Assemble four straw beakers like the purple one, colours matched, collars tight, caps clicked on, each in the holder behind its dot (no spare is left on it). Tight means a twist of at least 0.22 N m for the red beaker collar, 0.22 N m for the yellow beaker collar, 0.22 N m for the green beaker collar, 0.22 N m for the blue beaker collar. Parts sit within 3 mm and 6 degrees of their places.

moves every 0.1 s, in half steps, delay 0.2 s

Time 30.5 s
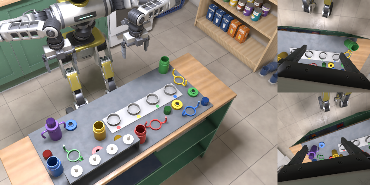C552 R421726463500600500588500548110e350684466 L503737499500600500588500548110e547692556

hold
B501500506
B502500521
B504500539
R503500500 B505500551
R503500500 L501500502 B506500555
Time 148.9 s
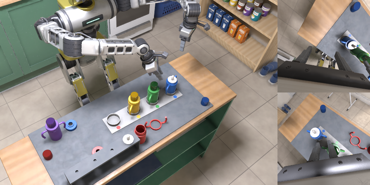C552 R533750473549587499498500400025e438688457 L568740521500600500452500412077e557704589

R375490438500500520500
R375488438500500520500
R372488438502500522500
R373488439503500520500e403496490
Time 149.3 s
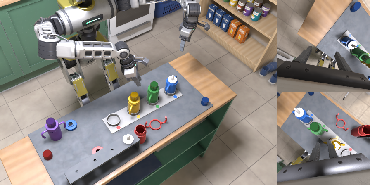C552 R506747459536593498498499400025e416683447 L568740521500600500452500412077e557704590

R375488438500500520500e406498497
R375486438500500520500e409504501
R373486439500500520500e413508505
R372488438500500520500e416510510
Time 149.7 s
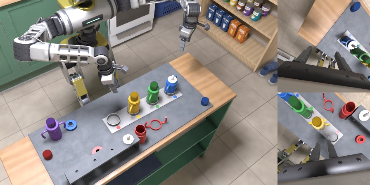C552 R482744447525597499498500400025e394683444 L568740521500600500452500412077e557705589

R375488438500500520500e423516512
R383488442502500519500e434514514
R398490451501500517500
R430492466500500513500
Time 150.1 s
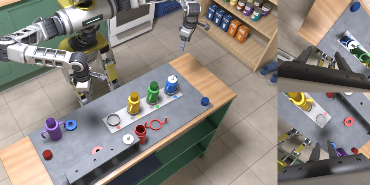C552 R451741432509600499498499400025e375685446 L568740521500600500452500412077e557705589

R462496481
R485498491
R496500495500500503500
hold
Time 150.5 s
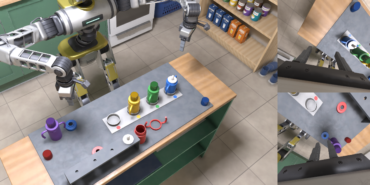C552 R435739424501600500498500400025e367688448 L568740521500600500452500412077e557704590

hold
B500500499
B500500490
B500500474
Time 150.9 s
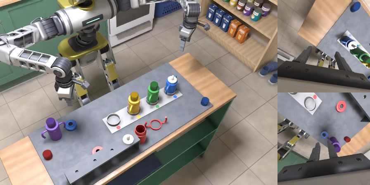C552 R435739424500600500498500400025e367688448 L568740521500600500452500412077e557704590

R497500500 L499500498 B500500457
L498500497 B500500444
R497500500 B500500439
B500500441
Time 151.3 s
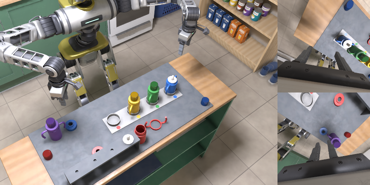C552 R425739424500600500490500400025e359688453 L565740511500600500445500416077e560704580

L500500500 B500500449
B500500462
L501500502 B500500480
R503500500
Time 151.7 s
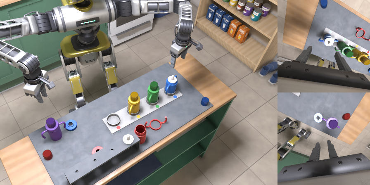C552 R402739427500600500473500404025e342688468 L555740488500600500431500427077e562704557

L504500502
hold
hold
L498500497500502500500
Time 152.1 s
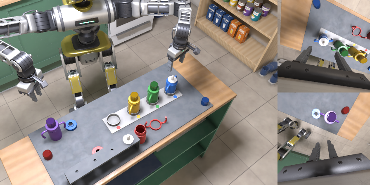C552 R397739428500600500470500405025e339688471 L553740484500600500429500430077e562704553

L490506485498508501500
L479512463495518504500
L461520431492534503500
L446526402488550504500
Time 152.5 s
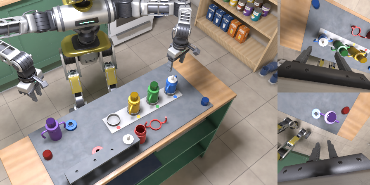C552 R397739428500600500470500405025e339688471 L552740482499600500427499432077e562704551

L438532389485558504500
L434534384482558504497
L433534382480560500500
L431532381479560499500
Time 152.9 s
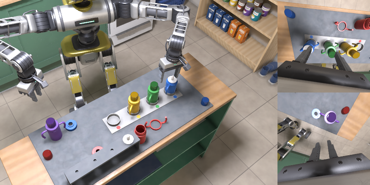C552 R397739428500600500470500405025e339688471 L542746463495600493408492460077e558705536

L431532381479560499500
L433534382478560497500
L434534384476558496500
L436530387476554496500
